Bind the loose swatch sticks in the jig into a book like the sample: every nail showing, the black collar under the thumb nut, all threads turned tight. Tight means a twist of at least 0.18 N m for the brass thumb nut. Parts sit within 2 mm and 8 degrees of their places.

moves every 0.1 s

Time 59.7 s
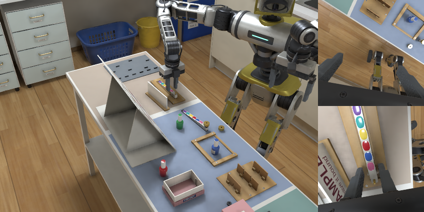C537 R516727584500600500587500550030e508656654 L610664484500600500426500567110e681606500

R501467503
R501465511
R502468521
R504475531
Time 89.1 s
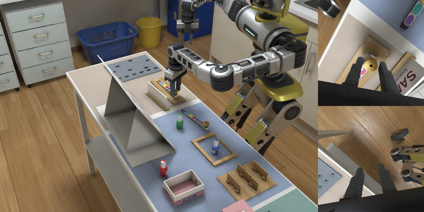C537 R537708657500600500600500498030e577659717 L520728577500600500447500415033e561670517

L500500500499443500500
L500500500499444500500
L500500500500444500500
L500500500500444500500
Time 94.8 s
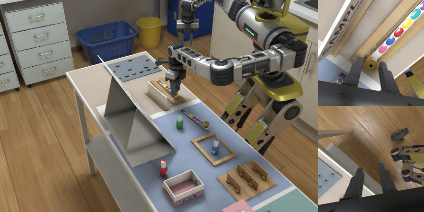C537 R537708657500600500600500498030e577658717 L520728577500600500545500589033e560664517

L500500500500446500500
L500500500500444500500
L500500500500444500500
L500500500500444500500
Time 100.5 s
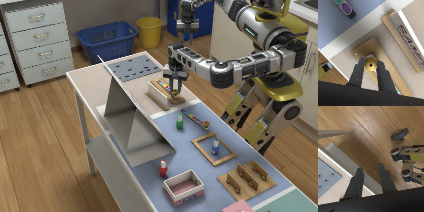C537 R537708657500600500600500498030e577658717 L520728577500600500408500540025e560667517

L500500500500556500500
L500500500500556500500
L500500500500557500500
L500500500500557500500
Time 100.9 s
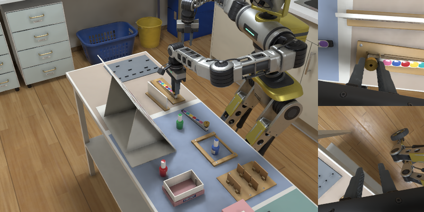C537 R537708657500600500600500498030e577658717 L520728577500600500469500595025e560665517

L500500500500556500500
L500500500500556500500
L500500500500557500500
L500500500500544500500
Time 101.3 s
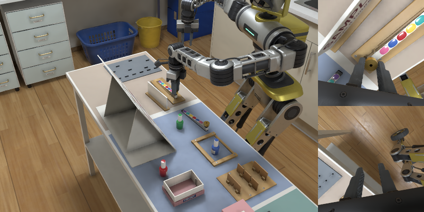C537 R537708657500600500600500498030e577658717 L520728577500600500549500587025e560664517

L500500500500521500500
hold
hold
L500500500500500500510
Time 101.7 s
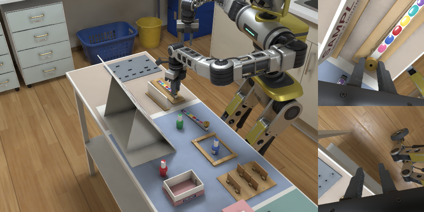C537 R537708657500600500600500498030e577658717 L520728577500600500557500582025e560664517

L500500500500500500508
hold
hold
L500500500500496500500
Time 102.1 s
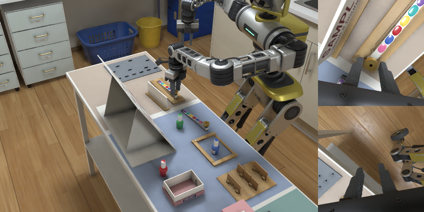C537 R537708657500600500600500498030e577658717 L520728577500600500557500582033e560664517

L500500500500477500500
L500500500500456500500
L500500500500446500500
L500500500500444500500
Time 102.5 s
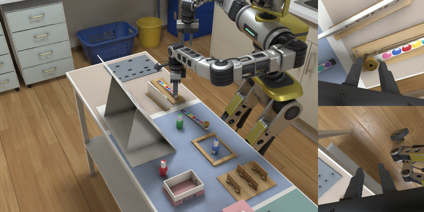C537 R537708657500600500600500498030e577658717 L520728577500600500496500600033e560665517

L500500500500443500500
L500500500500443500500
L500500500500444500500
L500500500500444500500
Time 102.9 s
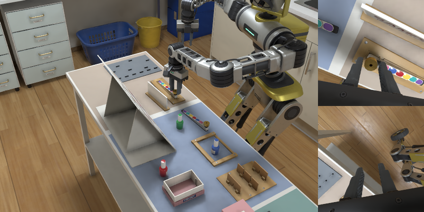C537 R537708657500600500600500498030e577658717 L520728577500600500422500563033e560666517

L500500500500443500500
L500500500500443500500e501507500
L500500500500444500500
L500500500500444500500
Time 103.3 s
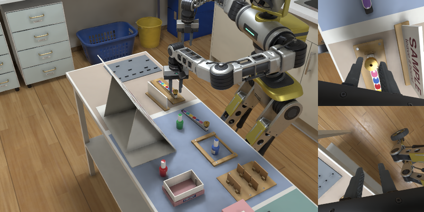C537 R537708657500600500600500498030e577658717 L520728577500600500401500483033e560668517

L500500500500444500500
L500500500500444500500
L500500500500444500500
L500500500500444500500
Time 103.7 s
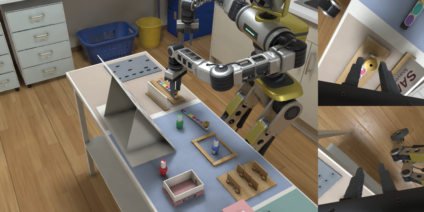C537 R537708657500600500600500498030e577658717 L520728577500600500447500415033e561670517

L500500500499444500500
L500500500499443500500
L500501500500443500500
L500501500500444500500
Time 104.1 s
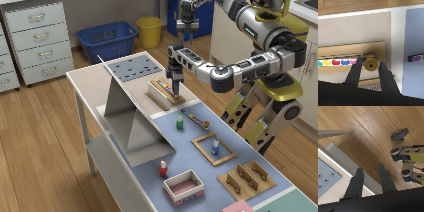C537 R537708657500600500600500498030e577658717 L520728577500600500529500404033e561672517

L500500500500444500500
L500500500500444500500
L500500500500444500500
L500500500500444500500
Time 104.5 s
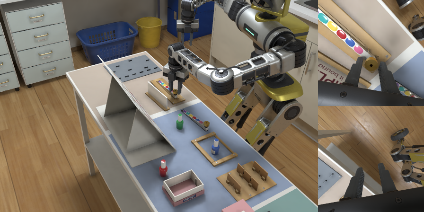C537 R537708657500600500600500498030e577658717 L520728577500600500591500458033e561674517

L500500500500444500500
L500500500500447500500
L500500500499467500500
L500500500499488500500
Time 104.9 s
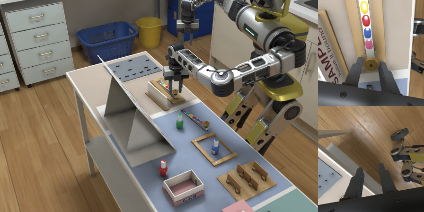C537 R537708657500600500600500498030e577658717 L520728577500600500599500517033e562676518

L500500500500498500500
hold
L500500500500501500493
hold
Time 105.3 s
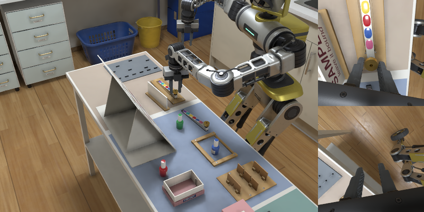C537 R537708657500600500600500498030e577658717 L520728577500600500598500517026e562676518

L500500500500500500493
L500500500500500500493
hold
L500500500500500500493
L500500500500504500500
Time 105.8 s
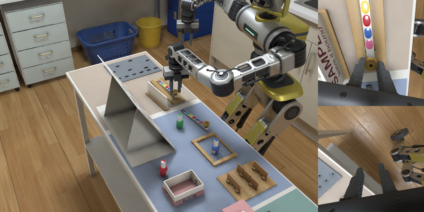C537 R537708657500600500600500498030e577658717 L520728577500600500599500517025e562676518

L500500500500523500500
L500500500500544500500
L500500500500555500500
L500500500500556500500
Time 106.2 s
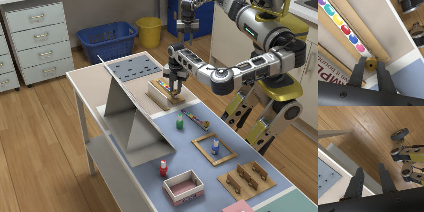C537 R537708657500600500600500498030e577658717 L520728577500600500588500453025e561674517

L500500500500556500500
L500500500500556500500
L500500500500557500500
L500500500500557500500
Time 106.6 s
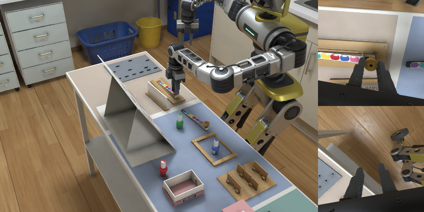C537 R537708657500600500600500498030e577658717 L520728577500600500524500403025e561672517

L500500500499556500500
L500500500499556500500
L500500500500556500500
L500500500500556500500
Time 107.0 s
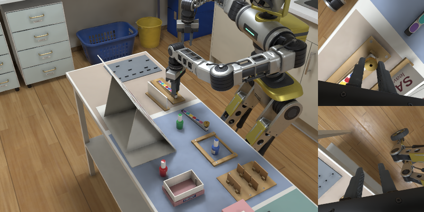C537 R537708657500600500600500498030e577658717 L520728577500600500443500418025e560669517

L500500500500557500500
L500500500500557500500
L500500500500556500500
L500500500500556500500
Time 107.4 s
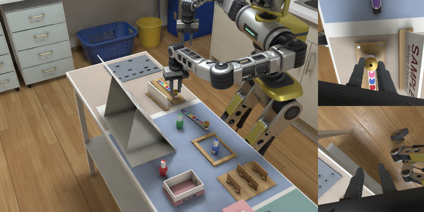C537 R537708657500600500600500498030e577658717 L520728577500600500401500488025e560667517

L500500500500557500500
L500500500500557500500
L500500500500556500500
L500500500500556500500
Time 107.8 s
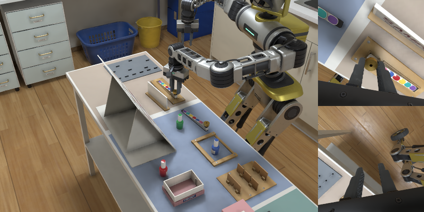C537 R537708657500600500600500498030e577658717 L520728577500600500425500566025e560666517

L500500500500556500500
L500500500500556500500
L500500500500556500500
L500500500500557500500
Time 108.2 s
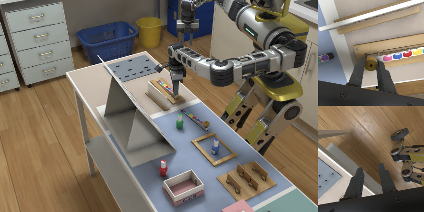C537 R537708657500600500600500498030e577658717 L520728577500600500500500600025e560665517

L500500500500557500500
L500500500500553500500
L500500500500533500500
hold
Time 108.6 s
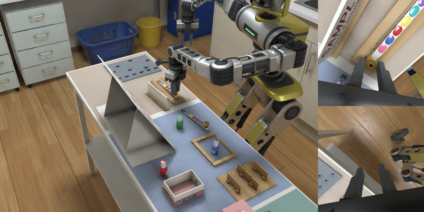C537 R537708657500600500600500498030e577658717 L520728577500600500557500582025e560664517

hold
L500500500500500500500
L500500500500500500510
L500500500500500500508
hold
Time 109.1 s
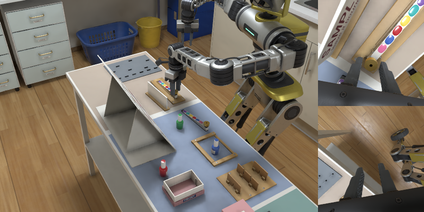C537 R537708657500600500600500498030e577658717 L520728577500600500557500582033e560664517

hold
L500500500500496500500
L500500500500477500500
L500500500500456500500
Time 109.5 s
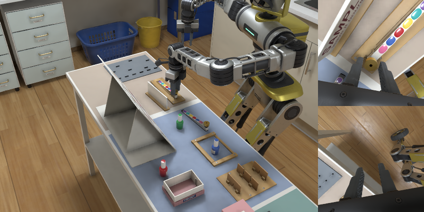C537 R537708657500600500600500498030e577658717 L520728577500600500545500589033e560664517

L500500500500446500500
L500500500500444500500
L500500500500443500500
L500500500500443500500
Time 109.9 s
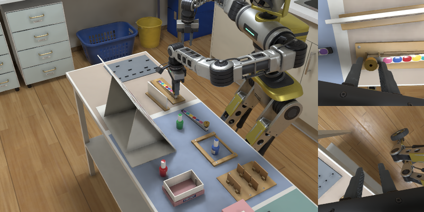C537 R537708657500600500600500498030e577658717 L520728577500600500465500593033e560665517

L500500500500444500500
L500500500500444500500e501505499
L500500500500444500500
L500500500500444500500
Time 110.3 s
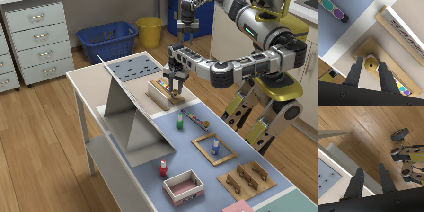C537 R537708657500600500600500498030e577658717 L520728577500600500407500536033e560667517

L499500500500443500500
L500500500500443500500
L500500500500444500500
L500500500499444500500
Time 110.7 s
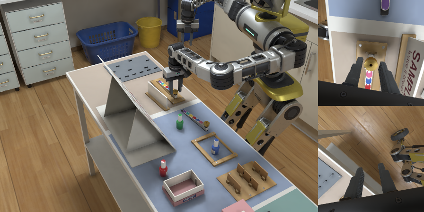C537 R537708657500600500600500498030e577658717 L520728577500600501411500453033e560668517

L500500500499444500500
L500500500500444500500
L500500500500444500500
L500500500500443500500e501508501
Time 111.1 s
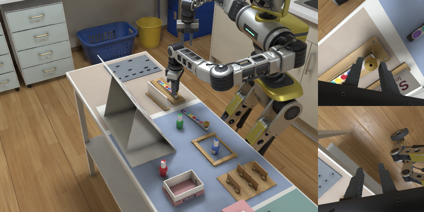C537 R537708657500600500600500498030e577658717 L520728577500600500476500403033e560670517

L500500500500443500500
L500500500500444500500
L500500500499444500500
L500500500499444500500
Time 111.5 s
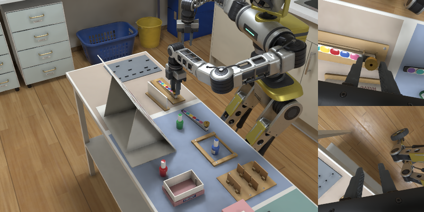C537 R537708657500600500600500498030e577658717 L520728577500600500557500418033e561673517

L500500500500444500500
L500500500500444501500
L500500500500444500500
L500500500500447500500
